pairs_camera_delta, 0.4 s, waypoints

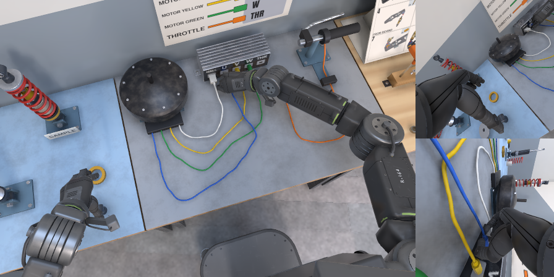R 66 -188 992, -17 -38 91, -96 28 -7, 8, tips 15 23 91, 15 52 92, 5 36 58, -8 34 52, -18 33 46. L -251 131 678, 3 34 94, 28 90 -33, 81, tips 13 10 103, 18 -89 104, 3 -90 105, -11 -90 102, -24 -88 86. Base. Camera 1678, -3 -34 -94

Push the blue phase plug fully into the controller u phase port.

R: position x=-2 y=-3 z=+1 rotation rx=+0.8 ry=-0.4 rz=-0.2 grip=-6 thumb thumb_x=+0 thumb_y=+5 thumb_z=+0 index index_x=+0 index_y=-2 index_z=+0 middle middle_x=+0 middle_y=+0 middle_z=+5 ring ring_x=+0 ring_y=+0 ring_z=+4 little little_x=+0 little_y=+0 little_z=+3 | L: position x=+0 y=+0 z=+0 rotation rx=+0.0 ry=-0.1 rz=+0.0 | base forward=+0 left=+0 turn_left=+0.0
